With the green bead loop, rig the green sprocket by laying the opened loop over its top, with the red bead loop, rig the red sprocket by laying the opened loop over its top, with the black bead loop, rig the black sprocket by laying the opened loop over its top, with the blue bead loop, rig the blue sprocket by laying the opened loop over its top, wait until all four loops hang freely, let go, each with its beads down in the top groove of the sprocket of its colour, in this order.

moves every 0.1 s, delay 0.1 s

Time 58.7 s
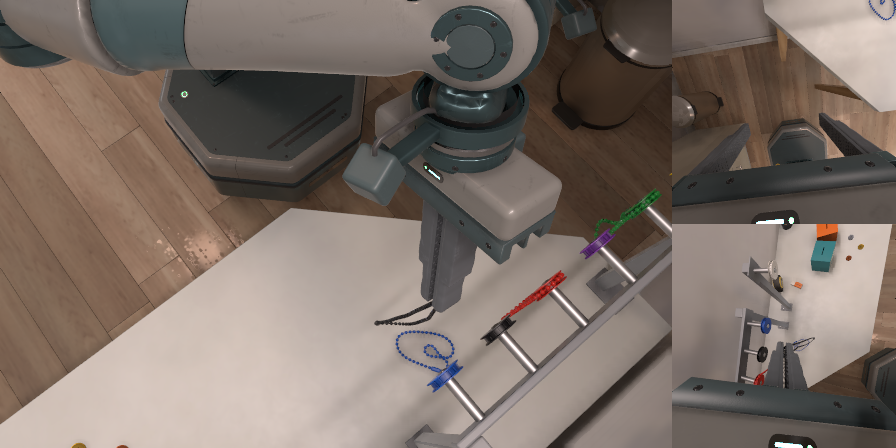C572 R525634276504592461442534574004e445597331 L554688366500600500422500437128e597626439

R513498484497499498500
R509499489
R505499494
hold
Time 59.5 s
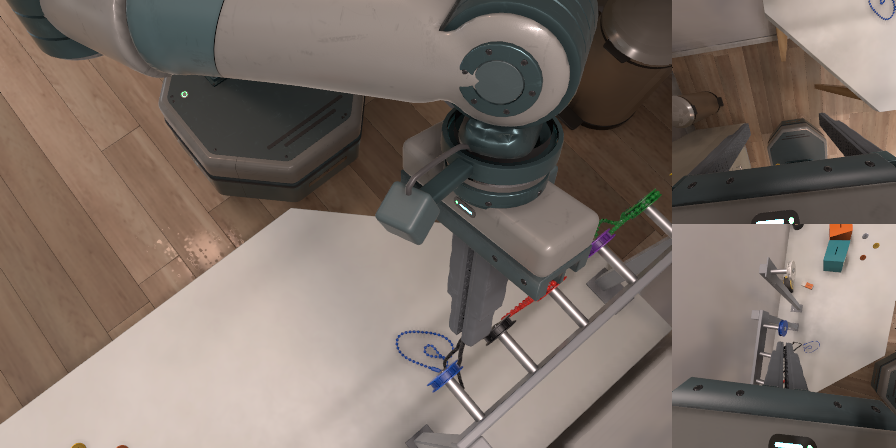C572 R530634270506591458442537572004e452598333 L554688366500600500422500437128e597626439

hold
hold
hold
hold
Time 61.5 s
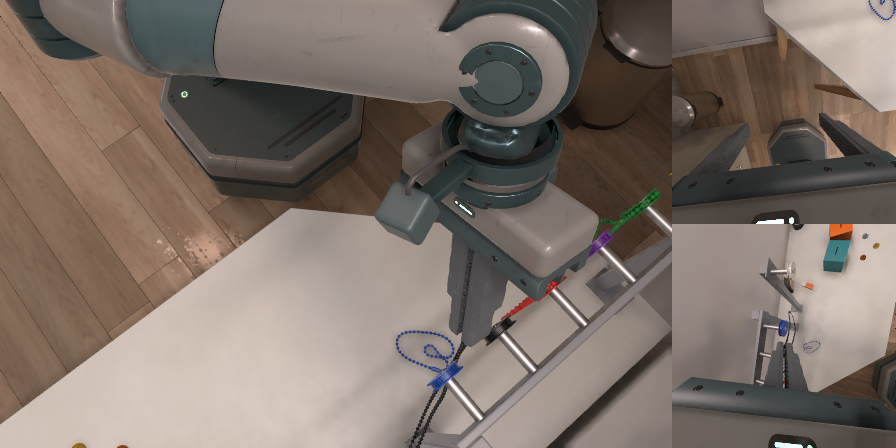C572 R530634270506591458442537572004e452598333 L554688366500600500422500437128e597626439

hold
hold
hold
hold
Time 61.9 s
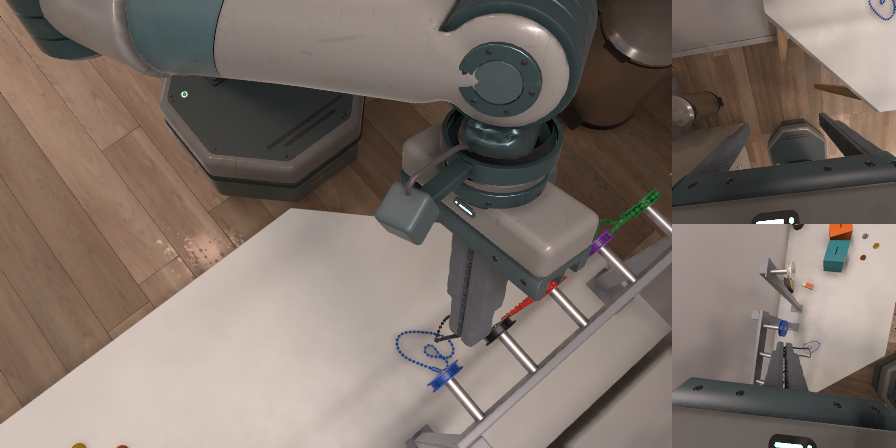C572 R530634270506591458442537572004e452598333 L554688366500600500422500437128e597626439

hold
hold
hold
hold
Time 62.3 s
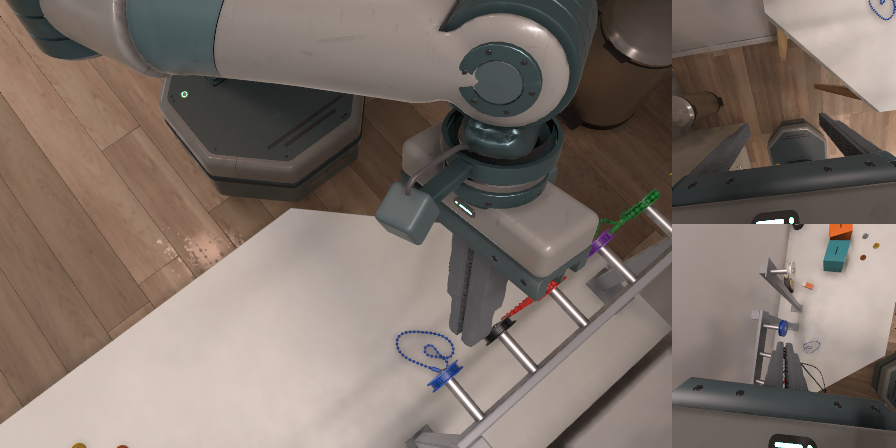C572 R530634270506591458442537572004e452598333 L554688366500600500422500437128e597626439

hold
hold
hold
hold
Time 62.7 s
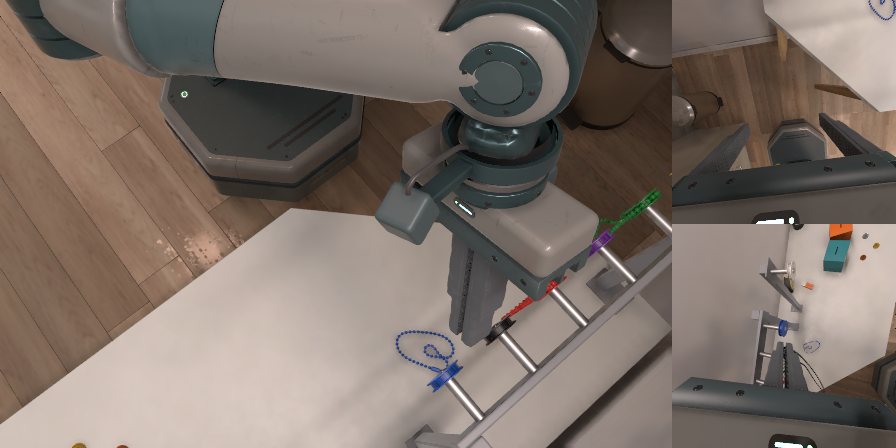C572 R530634270506591458442537572004e452598333 L554688366500600500422500437128e597626439

hold
hold
hold
hold
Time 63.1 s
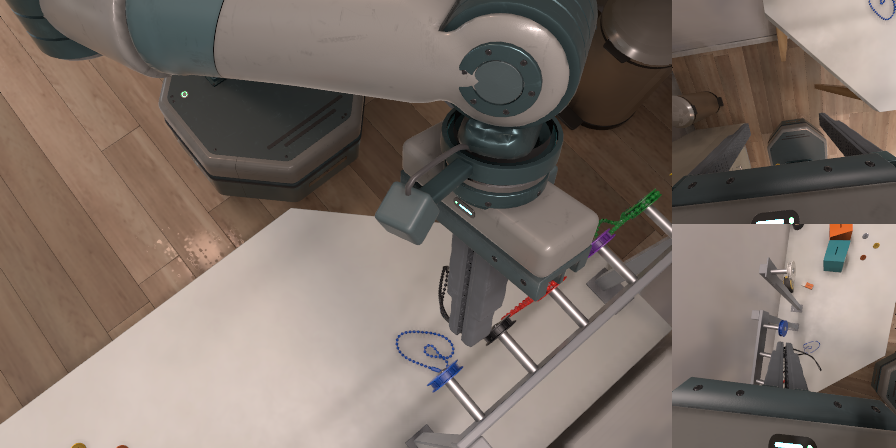C572 R530634270506591458442537572004e452598333 L554688366500600500422500437128e597626439

hold
hold
hold
hold
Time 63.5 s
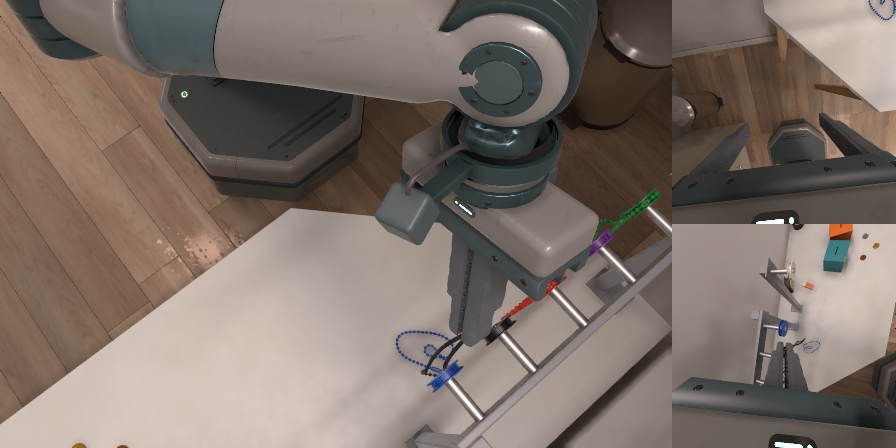C572 R530634270506591458442537572004e452598333 L554688366500600500422500437128e597626439

hold
hold
hold
hold
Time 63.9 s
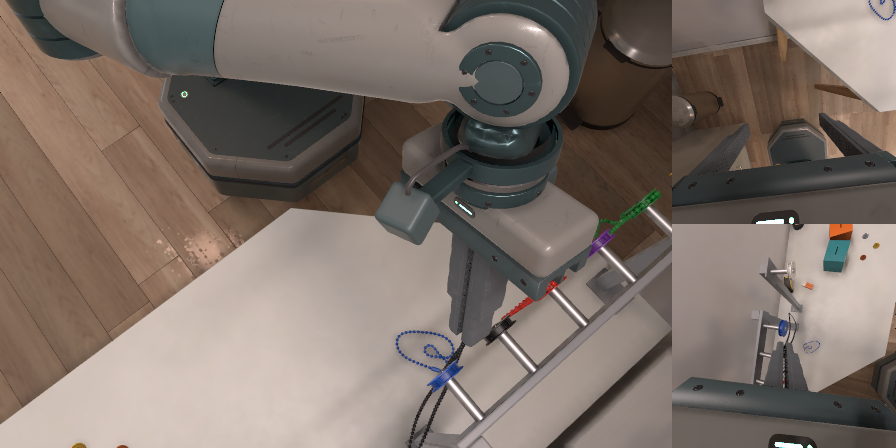C572 R530634270506591458442537572004e452598333 L554688366500600500422500437128e597626439

hold
hold
hold
hold
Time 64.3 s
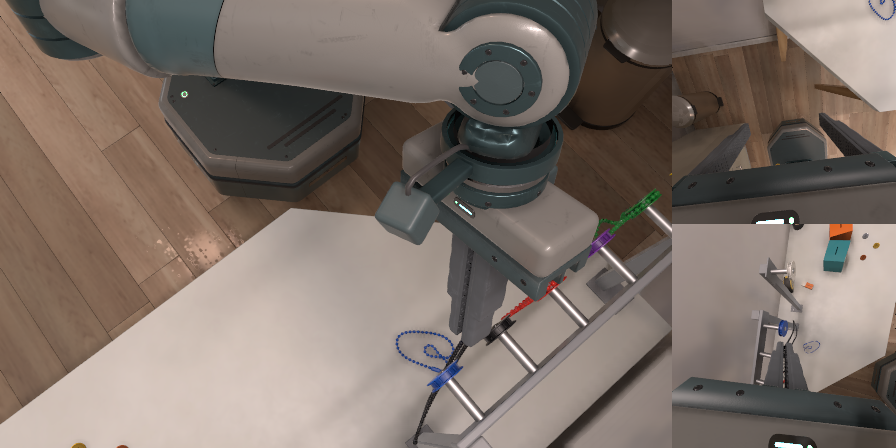C572 R530634270506591458442537572004e452598333 L554688366500600500422500437128e597626439

hold
hold
hold
hold
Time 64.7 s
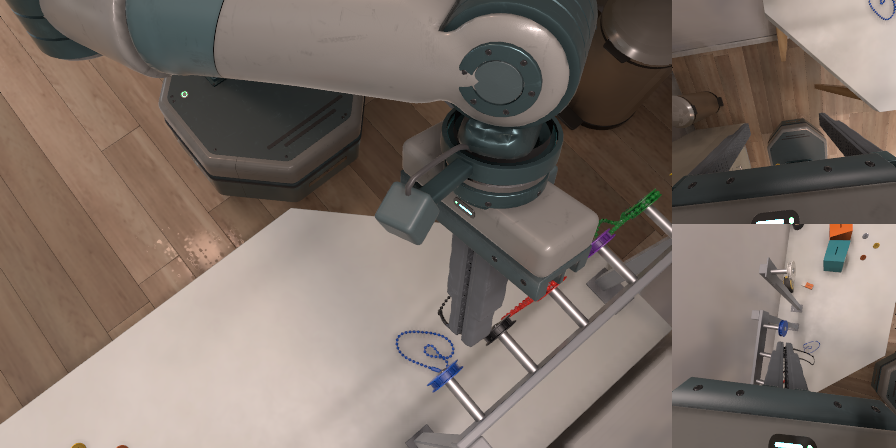C572 R530634270506591458442537572004e452598333 L554688366500600500422500437128e597626439

hold
hold
hold
hold
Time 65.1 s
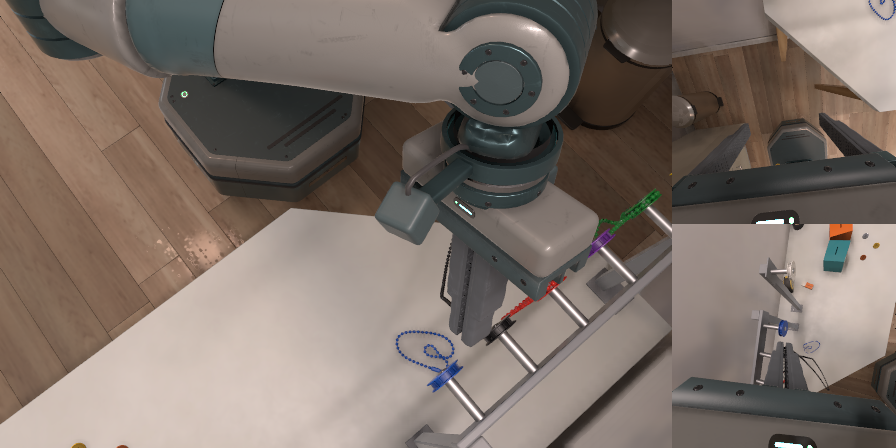C572 R530634270506591458442537572004e452598333 L554688366500600500422500437128e597626439

hold
hold
hold
hold
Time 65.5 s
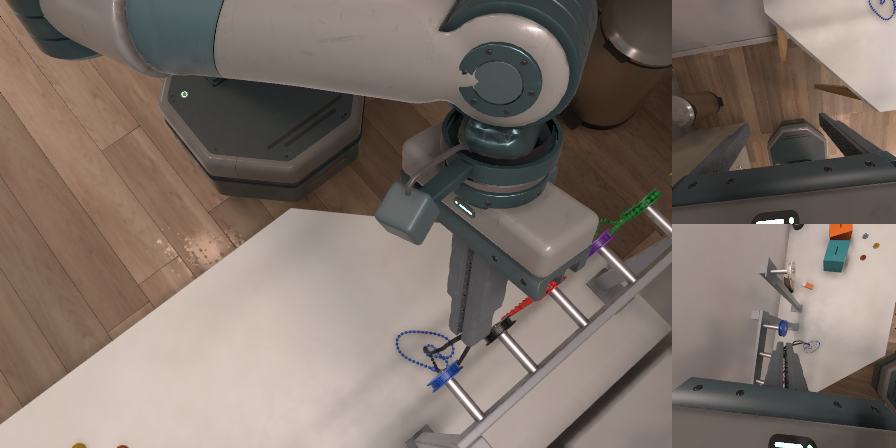C572 R530634270506591458442537572004e452598333 L554688366500600500422500437128e597626439

hold
hold
hold
hold
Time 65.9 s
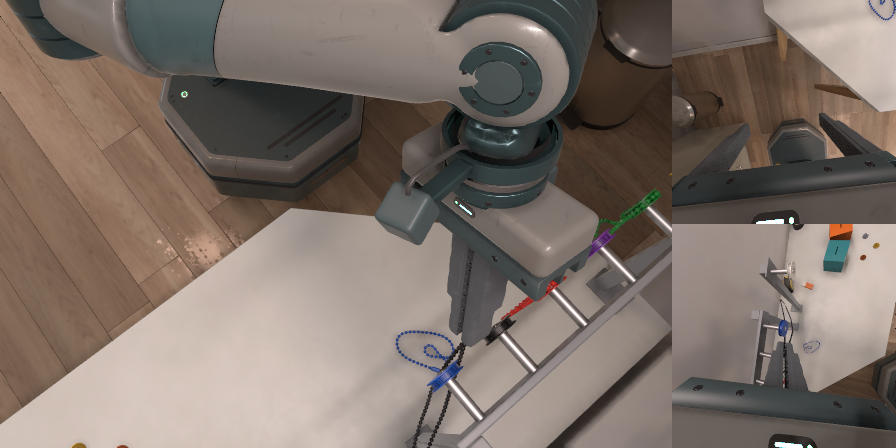C572 R530634270506591458442537572004e452598333 L554688366500600500422500437128e597626439

hold
hold
hold
hold
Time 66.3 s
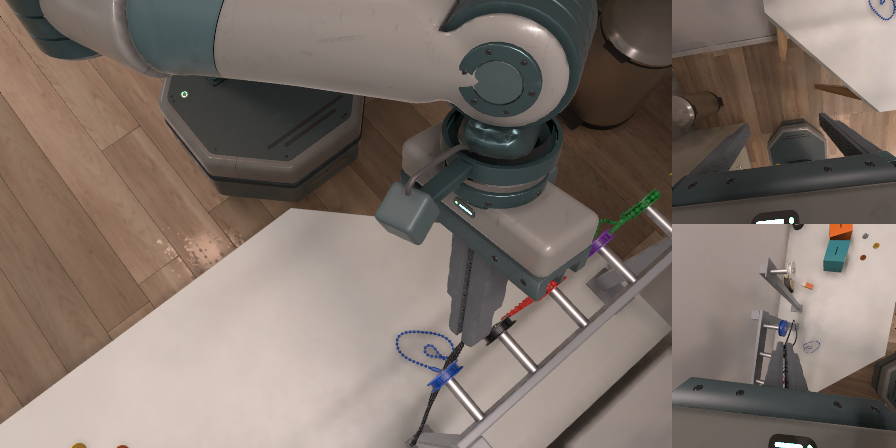C572 R530634270506591458442537572004e452598333 L554688366500600500422500437128e597626439

hold
hold
hold
hold
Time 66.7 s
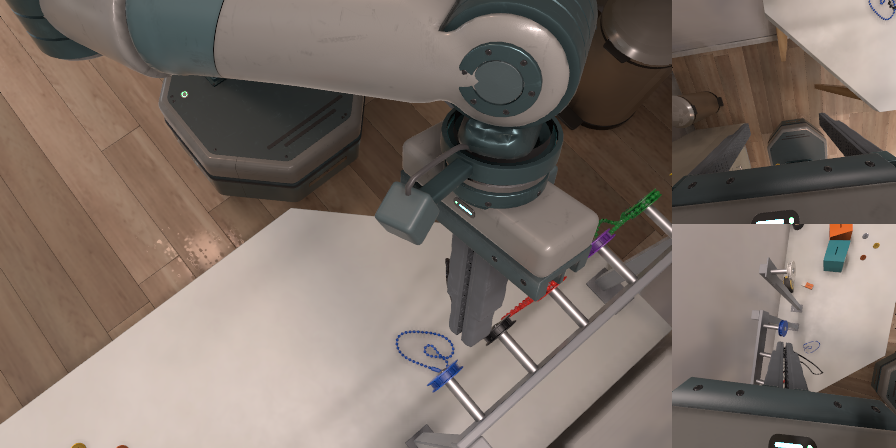C572 R530634270506591458442537572004e452598333 L554688366500600500422500437128e597626439

hold
hold
hold
hold
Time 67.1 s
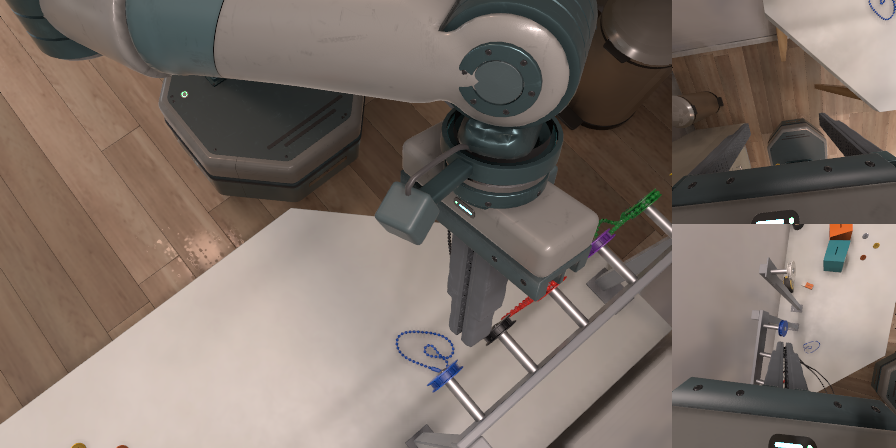C572 R530634270506591458442537572004e452598333 L554688366500600500422500437128e597626439

hold
hold
hold
hold
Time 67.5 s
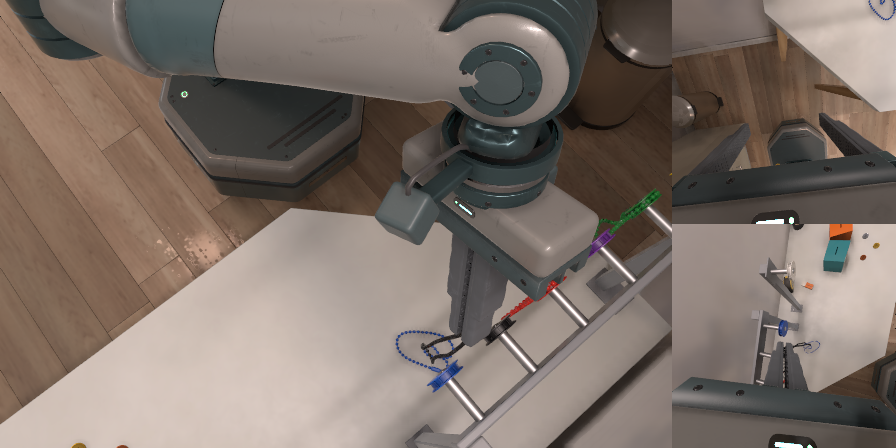C572 R530634270506591458442537572004e452598333 L554688366500600500422500437128e597626439

hold
hold
hold
hold
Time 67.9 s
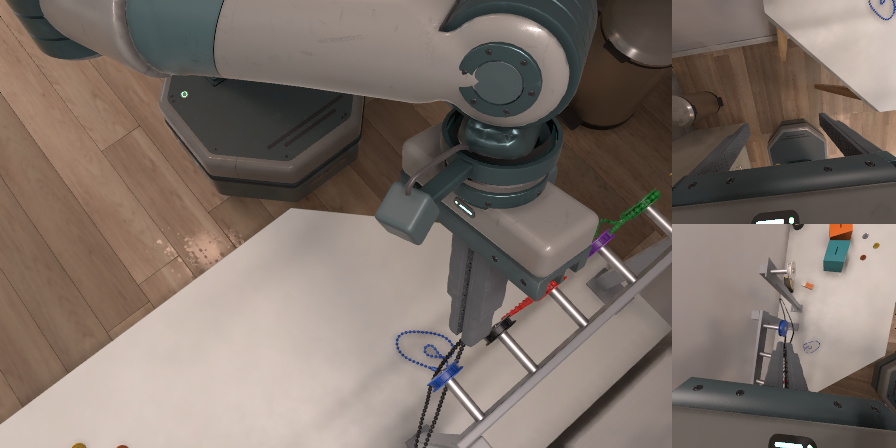C572 R530634270506591458442537572004e452598333 L554688366500600500422500437128e597626439

hold
hold
hold
hold
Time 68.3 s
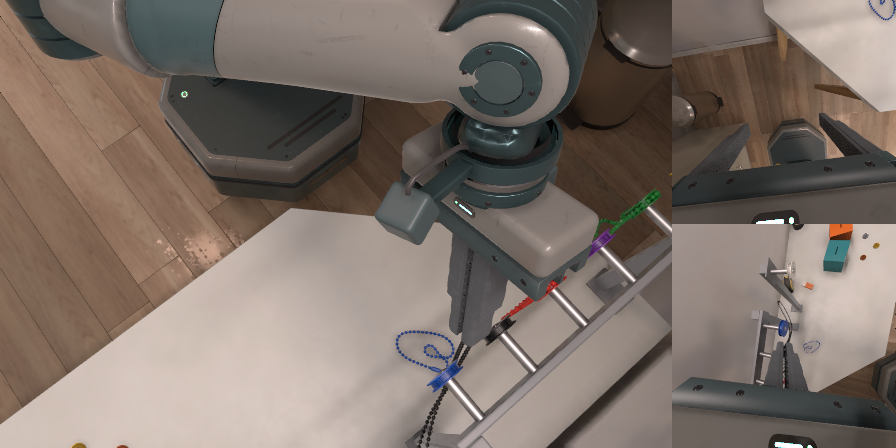C572 R530634270506591458442537572004e452598333 L554688366500600500422500437128e597626439

hold
hold
hold
hold
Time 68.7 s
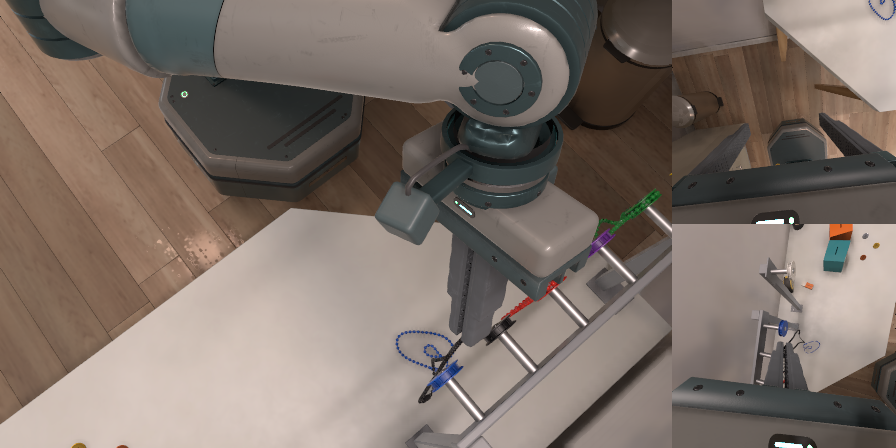C572 R530634270506591458442537572004e452598333 L554688366500600500422500437128e597626439

hold
hold
hold
R502500499
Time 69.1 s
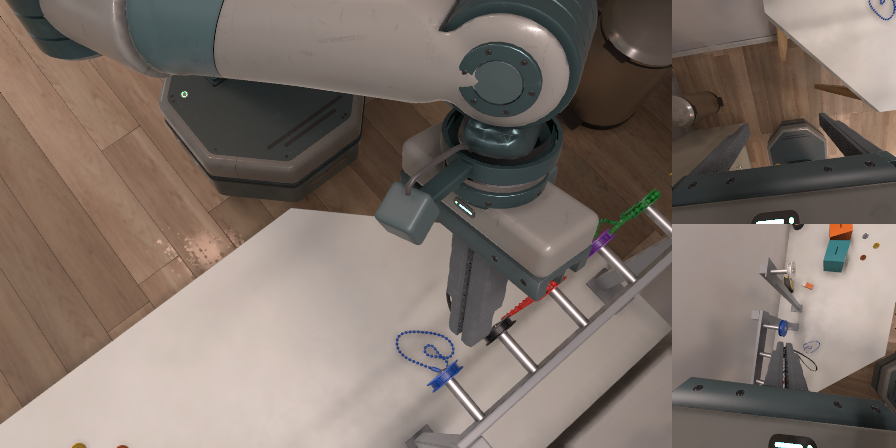C572 R530634270506591458442537572004e452598333 L554688366500600500422500437128e597626439

R504500496
R505500494
R505500494
R505499497
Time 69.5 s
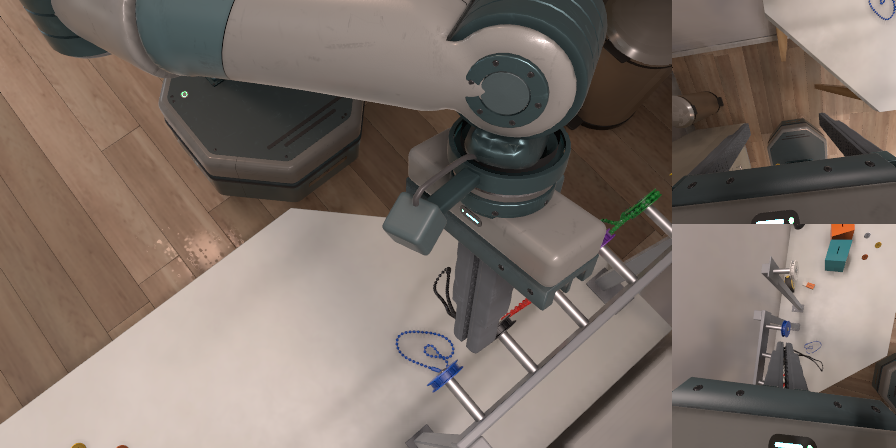C572 R531634268506591459442537573004e454598333 L554688366500600500422500437128e597626439

R505499501
R506499505
R508499507
R509499509
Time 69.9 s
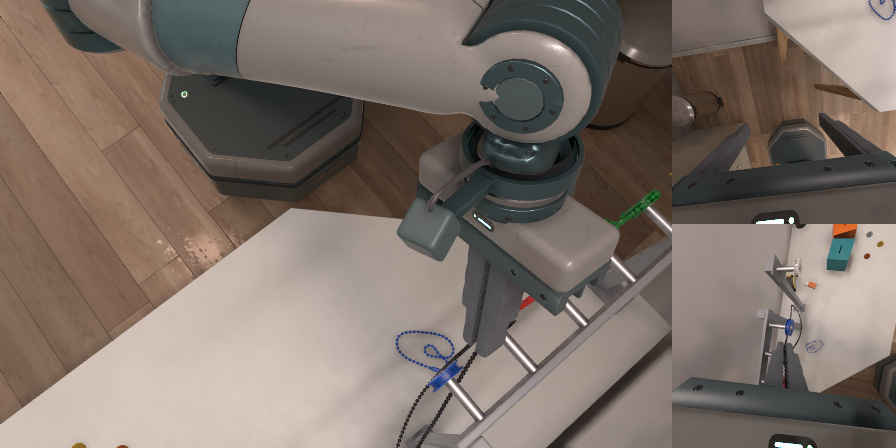C572 R533634268506591458442537572004e456598335 L554688366500600500422500437128e597626439

R510499510
R510499511
R510499511
R508499509
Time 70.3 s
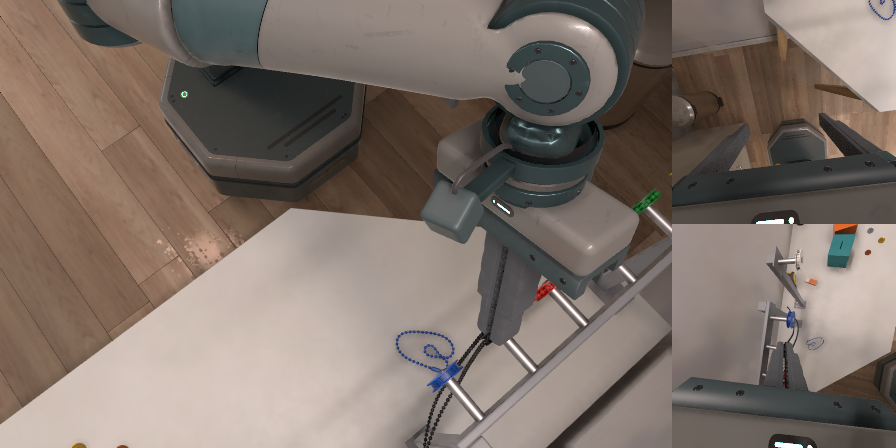C572 R536634270506591458442537572004e459598336 L554688366500600500422500437128e597626439

hold
R501499503
R497499500
R494499498
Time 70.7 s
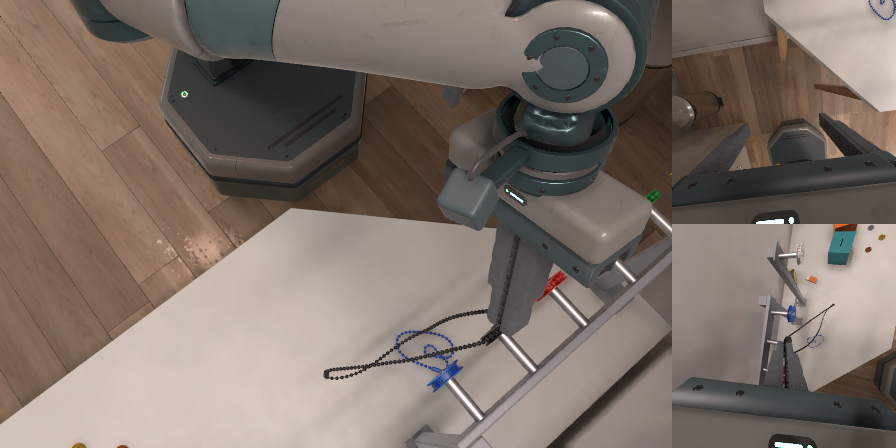C572 R538634272506591458442537572004e461598337 L554688366500600500422500437128e597626439

R493499496
R492499496
R493499496
R494499498
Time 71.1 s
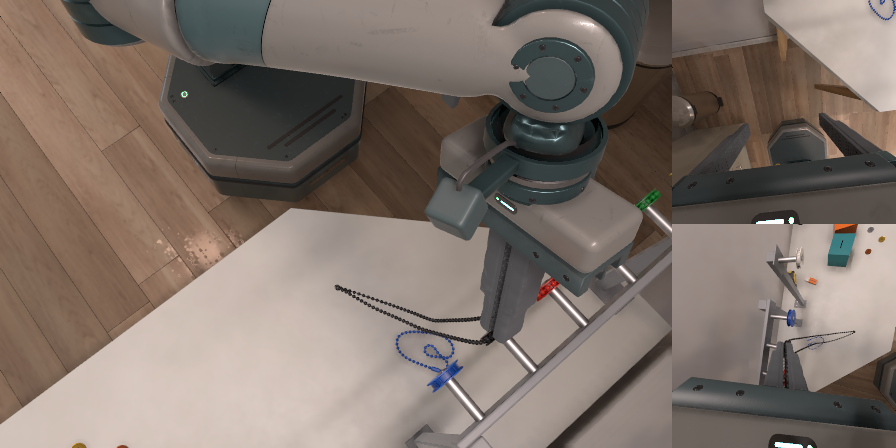C572 R536634270506591458442537572004e459598336 L554688366500600500422500437128e597626439

hold
hold
hold
hold
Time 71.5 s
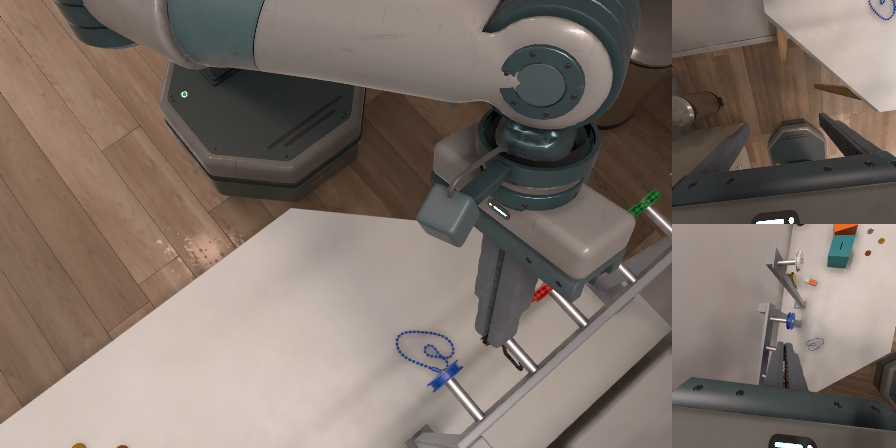C572 R535634269506591458442537572004e458598335 L554688366500600500422500437128e597626439

hold
hold
R498499502
hold
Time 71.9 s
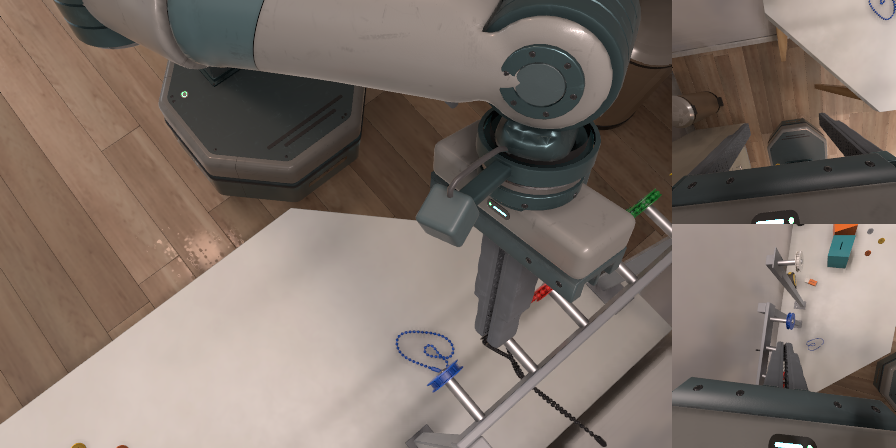C572 R535634269506591458442537572004e458598336 L554688366500600500422500437128e597626439

hold
hold
hold
hold
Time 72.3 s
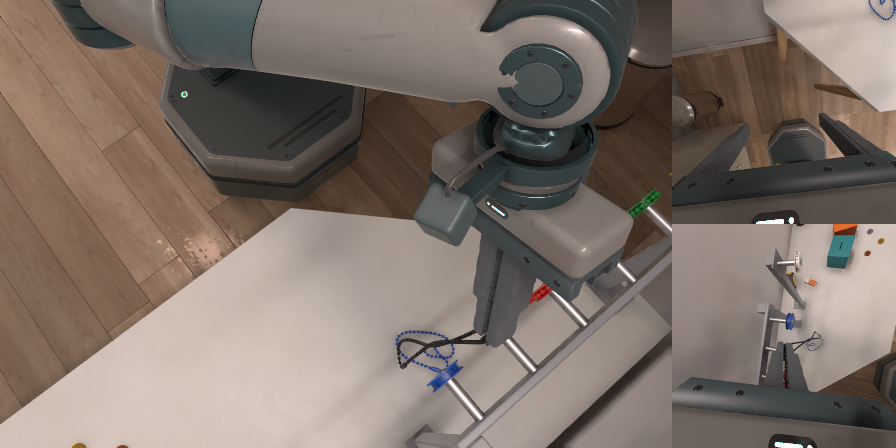C572 R535634270506591458442537572004e458598335 L554688366500600500422500437128e597626439

hold
hold
hold
hold
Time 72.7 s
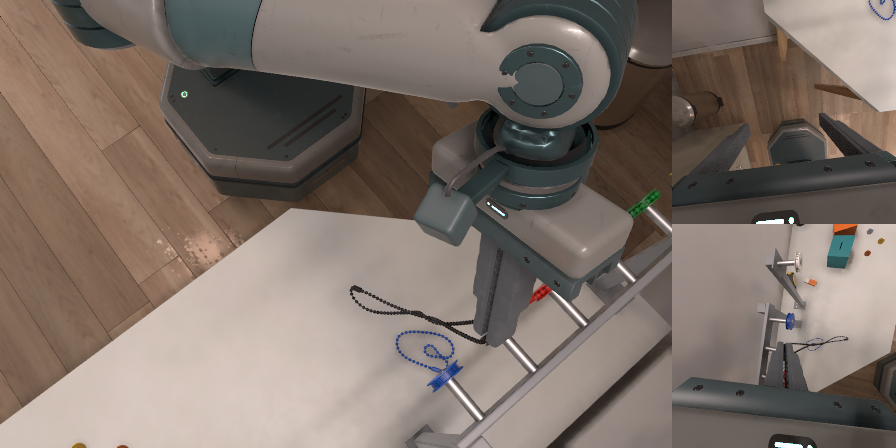C572 R535634269506591458442537572004e458598335 L554688366500600500422500437128e597626439

hold
hold
hold
hold
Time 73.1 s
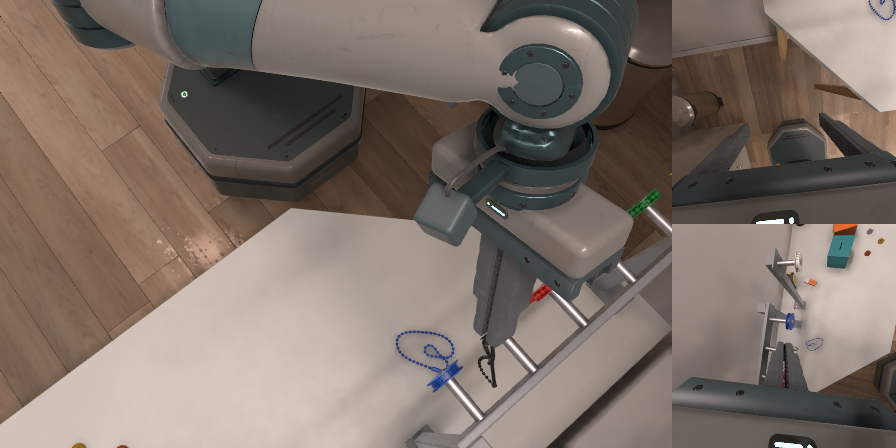C572 R535634269506591458442537572004e458598335 L554688366500600500422500437128e597626439

hold
hold
hold
hold
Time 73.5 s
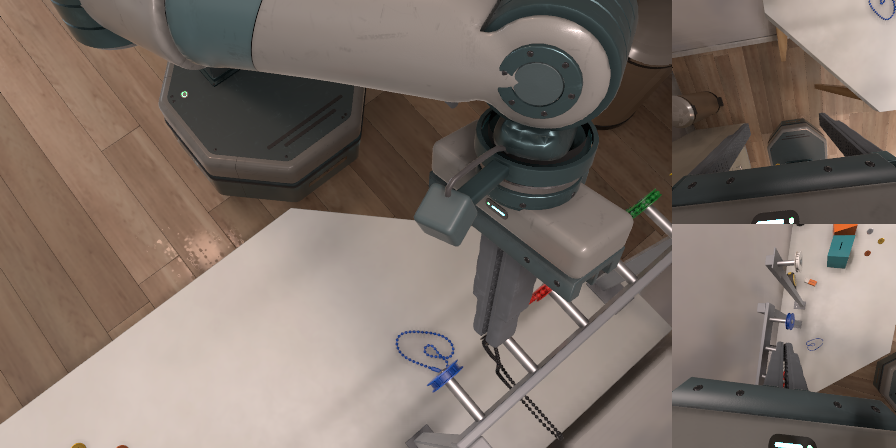C572 R535634269506591458442537572004e458598335 L554688366500600500422500437128e597626439

hold
hold
hold
hold
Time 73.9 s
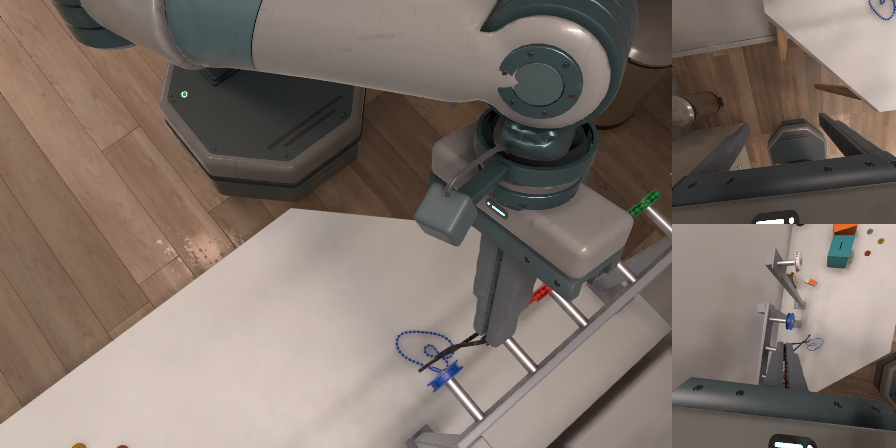C572 R535634270506591458442537572004e458598335 L554688366500600500422500437128e597626439

hold
hold
hold
hold
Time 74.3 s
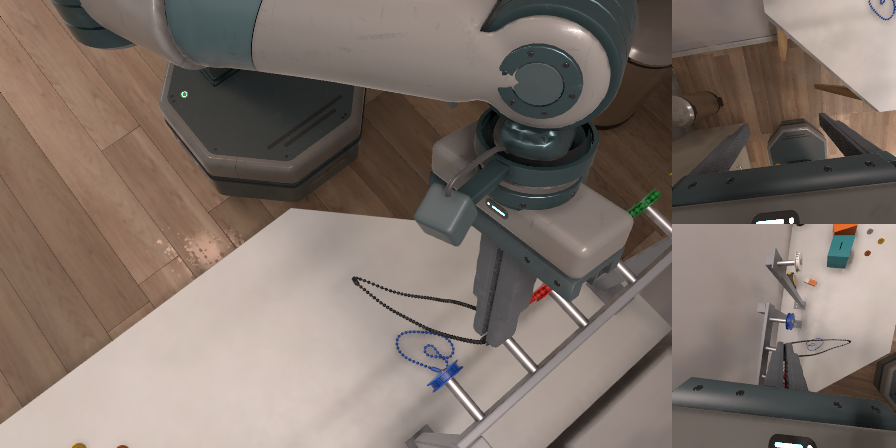C572 R535634270506591458442537572004e458598335 L554688366500600500422500437128e597626439

hold
hold
hold
hold
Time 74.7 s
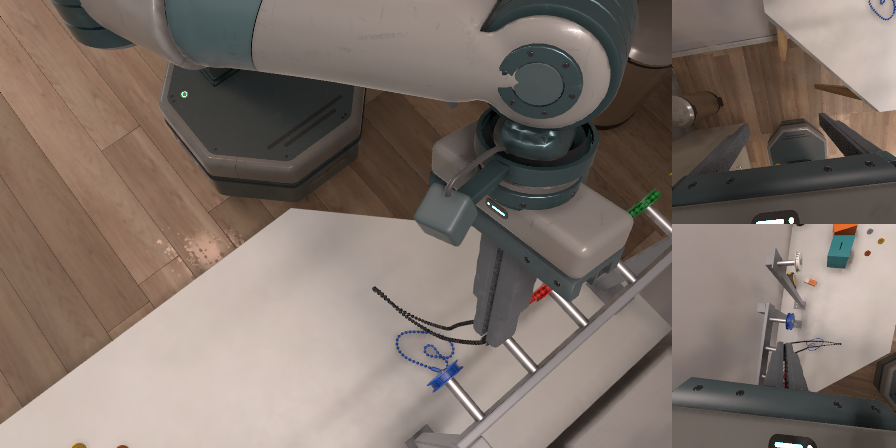C572 R535634270506591458442537572004e458598335 L554688366500600500422500437128e597626439

hold
hold
hold
hold
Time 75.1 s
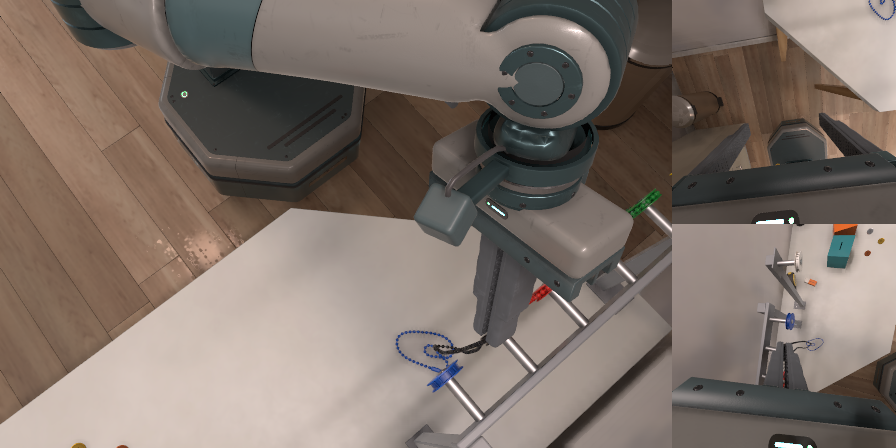C572 R535634270506591458442537572004e458598335 L554688366500600500422500437128e597626439

hold
hold
hold
hold
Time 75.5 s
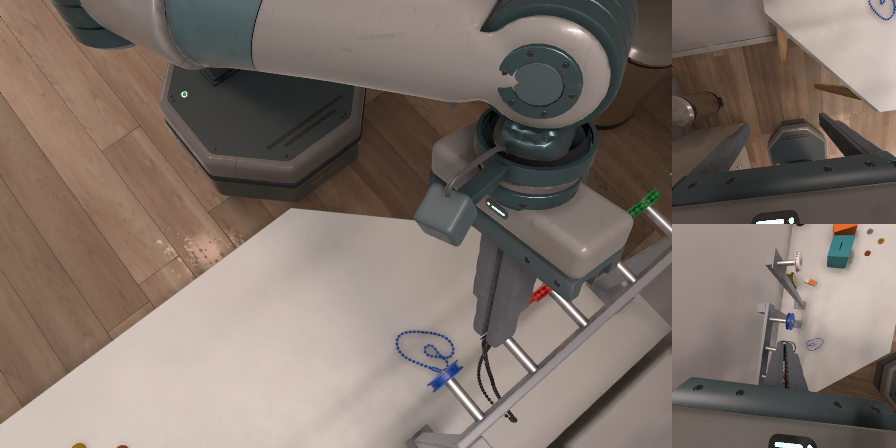C572 R535634269506591458442537572004e458598335 L554688366500600500422500437128e597626439

hold
hold
hold
hold
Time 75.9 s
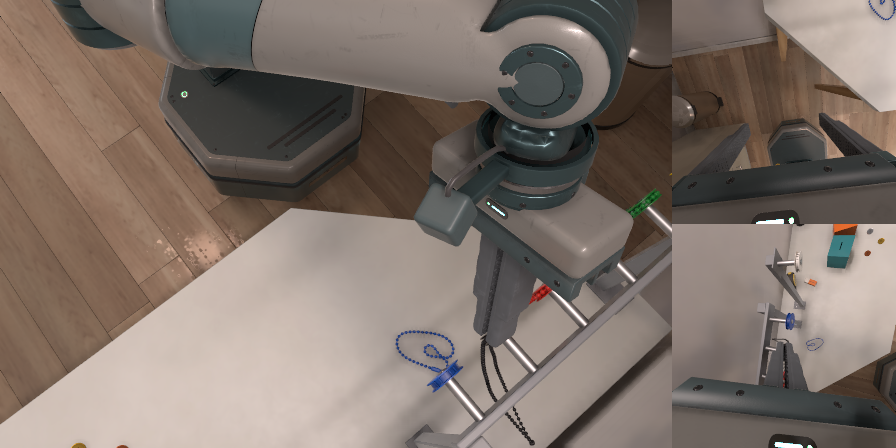C572 R535634270506591458442537572004e458598335 L554688366500600500422500437128e597626439

hold
hold
hold
hold
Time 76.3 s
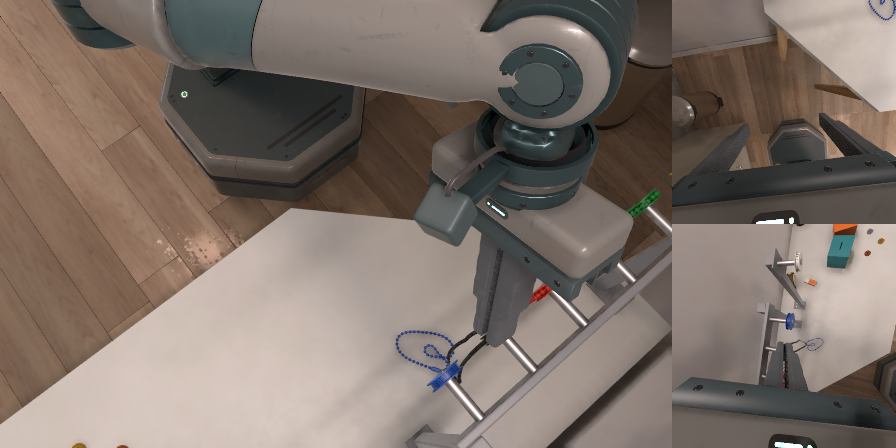C572 R535634270506591458442537572004e458598335 L554688366500600500422500437128e597626439

hold
hold
hold
hold
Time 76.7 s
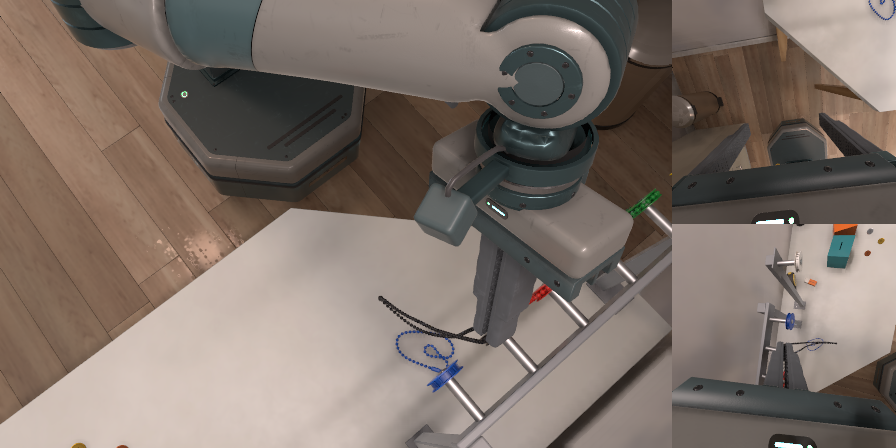C572 R535634270506591458442537572004e458598335 L554688366500600500422500437128e597626439

hold
hold
hold
hold
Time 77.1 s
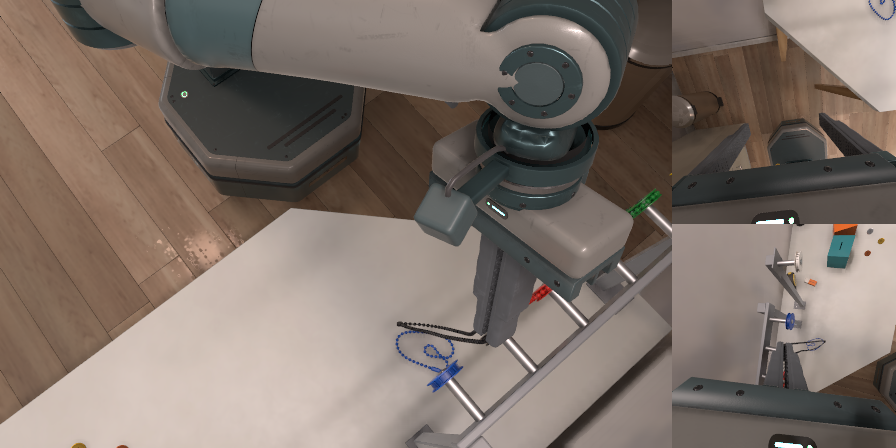C572 R535634269506591458442537572004e458598335 L554688366500600500422500437128e597626439

hold
hold
hold
hold
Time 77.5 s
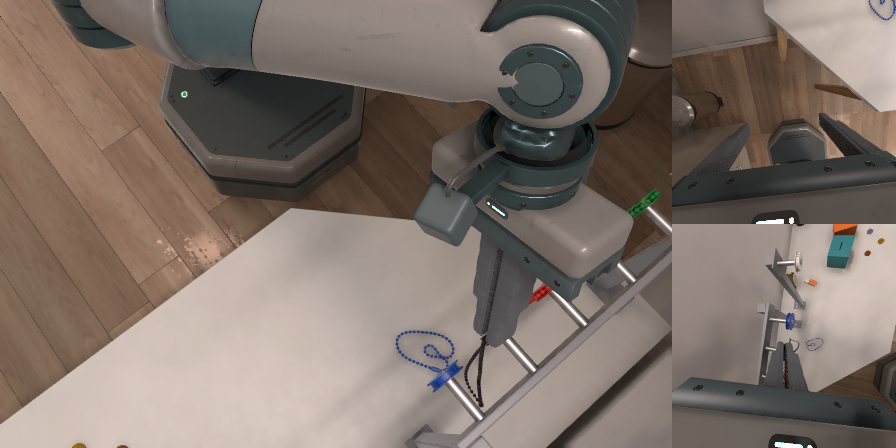C572 R535634270506591458442537572004e458598335 L554688366500600500422500437128e597626439

hold
hold
hold
hold
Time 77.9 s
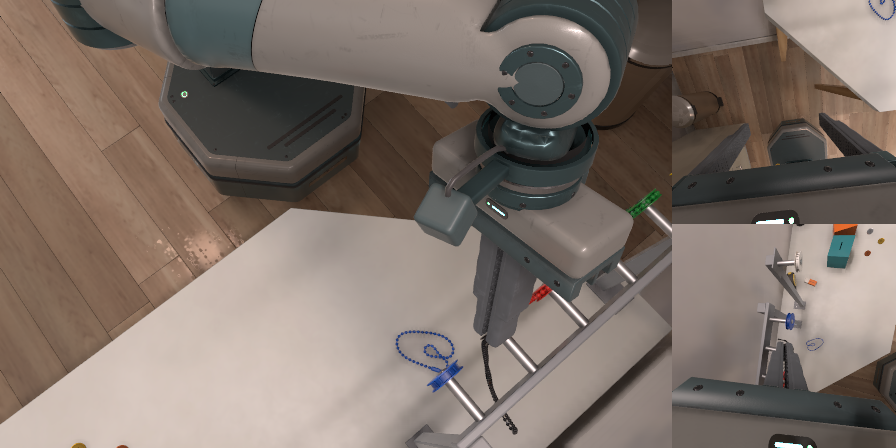C572 R535634270506591458442537572004e458598335 L554688366500600500422500437128e597626439

hold
hold
hold
hold
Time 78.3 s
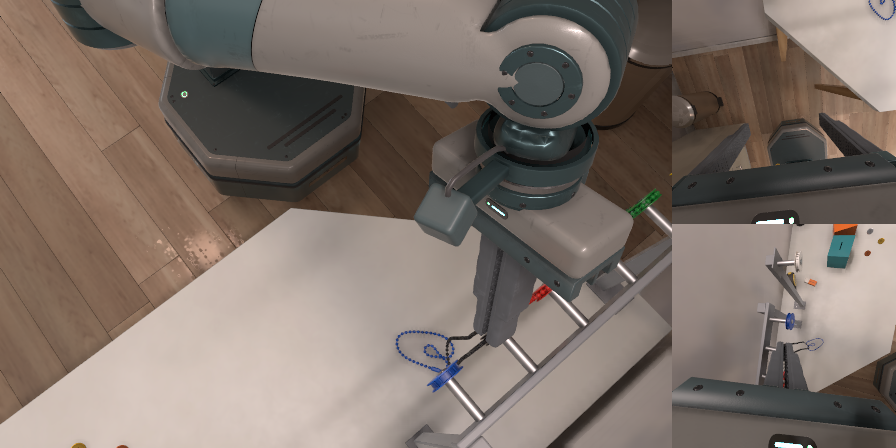C572 R535634270506591458442537572004e458598335 L554688366500600500422500437128e597626439

hold
hold
hold
hold
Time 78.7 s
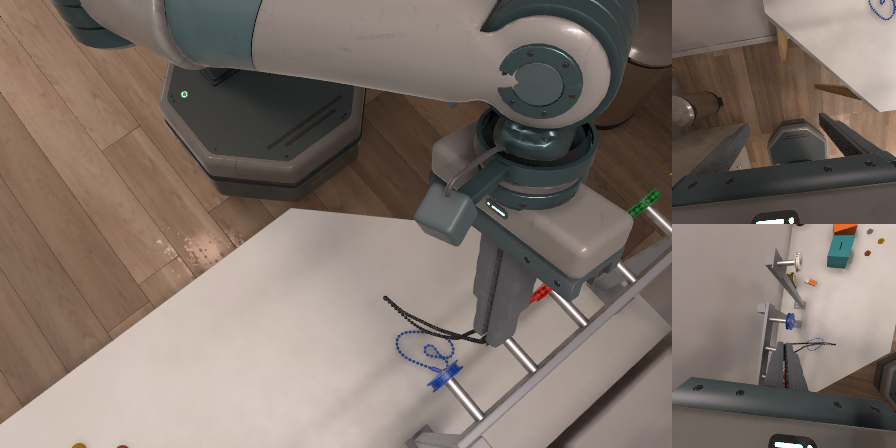C572 R535634269506591458442537572004e458598335 L554688366500600500422500437128e597626439

hold
hold
hold
hold
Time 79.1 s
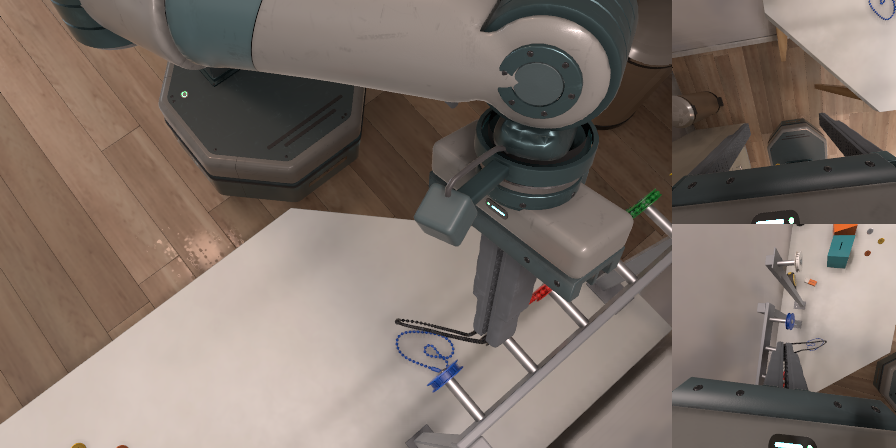C572 R535634269506591458442537572004e458598335 L554688366500600500422500437128e597626439

hold
hold
hold
hold
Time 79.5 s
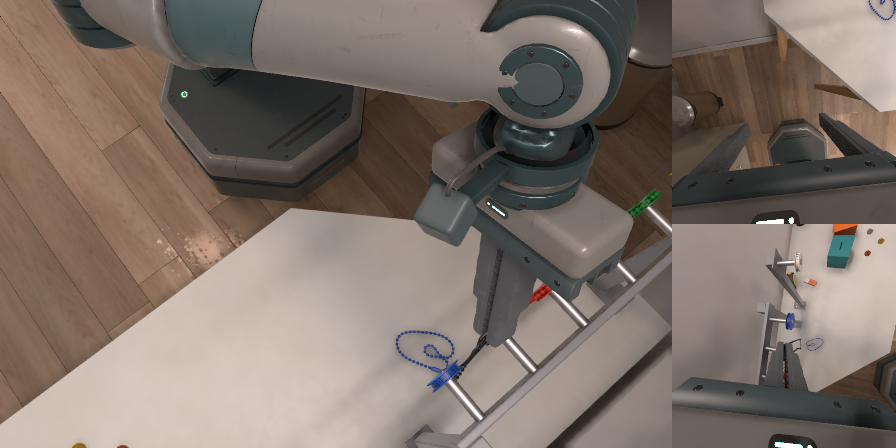C572 R535634270506591458442537572004e458598335 L554688366500600500422500437128e597626439

hold
hold
hold
hold
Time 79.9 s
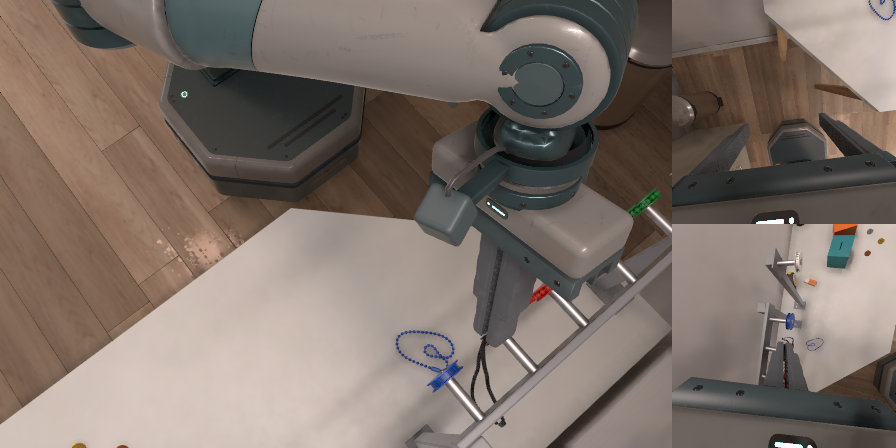C572 R535634270506591458442537572004e458598335 L554688366500600500422500437128e597626439

hold
hold
hold
hold
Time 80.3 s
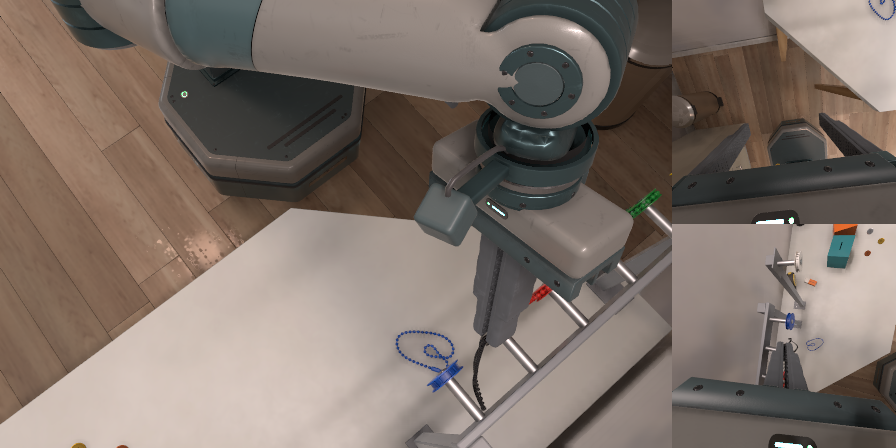C572 R535634270506591458442537572004e458598335 L554688366500600500422500437128e597626439

hold
hold
hold
hold
